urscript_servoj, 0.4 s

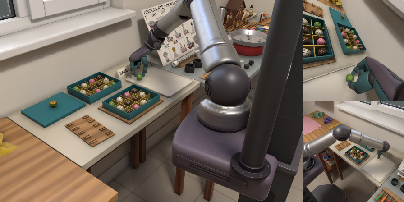R joints 51 63 12 61 29 53 -96, 566 -358 797, -4 -3 -100, 84 54 -5, 10, tips 15 29 125, 15 63 126, 6 44 67, -10 41 60, -21 40 54. Torso joints 631. Camera -114 718 1430, 42 -74 -52, -86 -50 2
servoj([0.8881, 1.1052, 0.2079, 1.0666, 0.5060, 0.9180, -1.6785])
rq_move(229)
set_thumb([0.015, 0.029, 0.125])
set_index([0.015, 0.063, 0.126])
set_middle([0.006, 0.044, 0.067])
set_ring([-0.010, 0.041, 0.060])
set_little([-0.021, 0.040, 0.054])
set_torso([0.631])

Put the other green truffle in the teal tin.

servoj([0.8954, 0.9700, 0.1989, 1.1944, 0.5292, 0.9290, -1.6836])
rq_move(255)
set_thumb([0.016, 0.035, 0.123])
set_index([0.016, 0.057, 0.124])
set_little([-0.020, 0.040, 0.055])
